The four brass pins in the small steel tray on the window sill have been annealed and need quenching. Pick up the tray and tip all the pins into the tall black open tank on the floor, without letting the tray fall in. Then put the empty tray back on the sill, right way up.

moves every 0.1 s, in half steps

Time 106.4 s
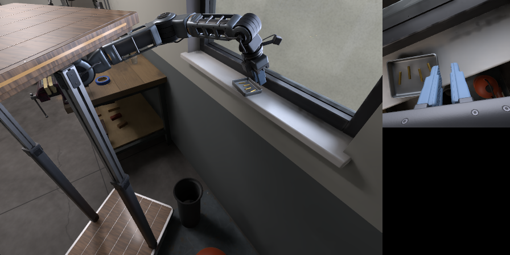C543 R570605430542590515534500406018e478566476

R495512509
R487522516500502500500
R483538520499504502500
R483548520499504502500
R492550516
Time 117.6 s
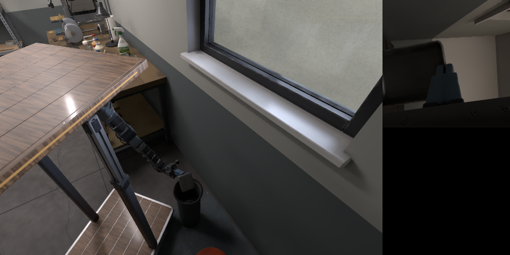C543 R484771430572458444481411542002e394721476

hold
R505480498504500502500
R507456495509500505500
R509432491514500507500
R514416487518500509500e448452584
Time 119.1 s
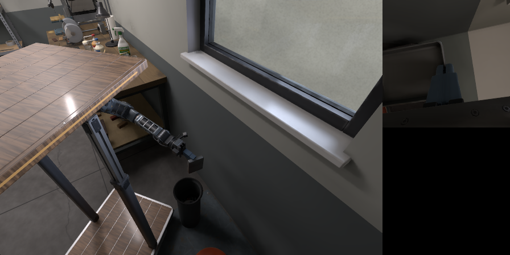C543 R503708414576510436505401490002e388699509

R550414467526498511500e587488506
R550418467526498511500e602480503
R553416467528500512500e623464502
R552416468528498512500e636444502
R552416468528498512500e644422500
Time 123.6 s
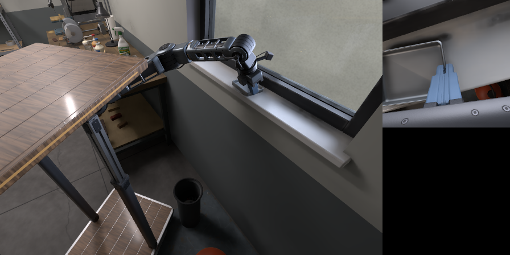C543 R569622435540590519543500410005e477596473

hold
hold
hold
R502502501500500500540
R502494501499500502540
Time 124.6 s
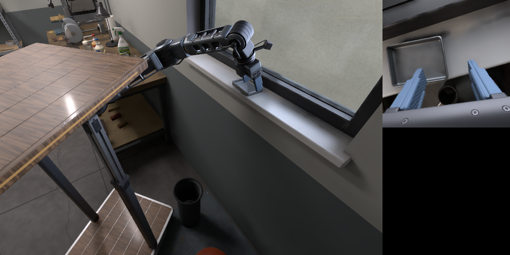C543 R563610432540590519543500410073e475590471

R433474459e478472520
R439488462e481478519
R455498470e488486514
R470502480
R485504490
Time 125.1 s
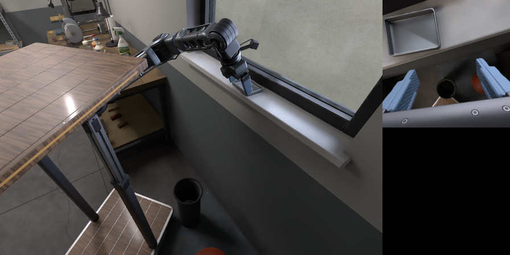C543 R549607423540590519543500410094e472586475

R496504495
hold
hold
hold
R504502502
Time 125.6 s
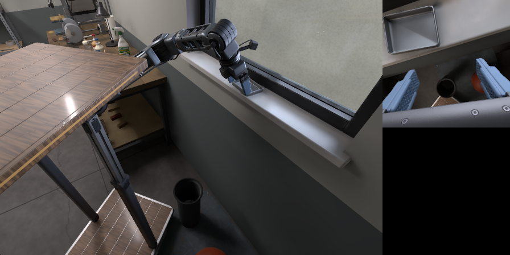C543 R549607423540590519543500410094e472586475

hold
R505502503
hold
hold
hold
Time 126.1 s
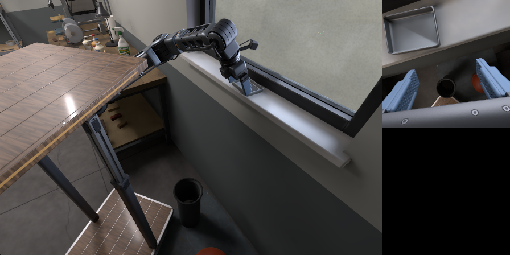C543 R549607423540590519543500410094e472586475

hold
hold
hold
hold
hold
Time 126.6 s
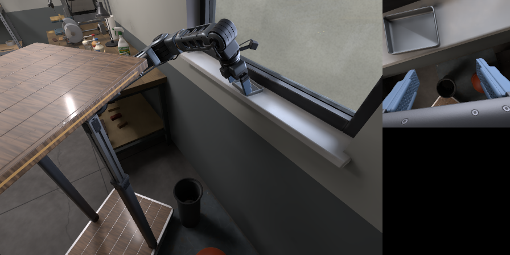C543 R549607423540590519543500410094e472586475

hold
hold
hold
hold
hold
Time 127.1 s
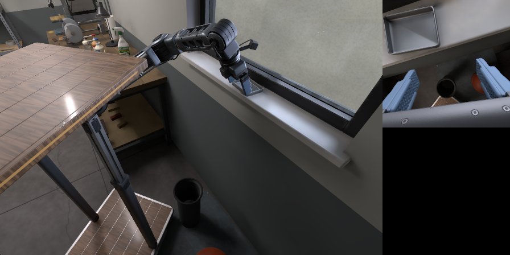C543 R549607423540590519543500410094e472586475

hold
hold
hold
hold
hold
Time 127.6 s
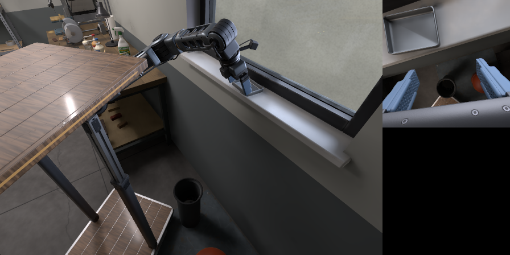C543 R549607423540590519543500410094e472586475

done
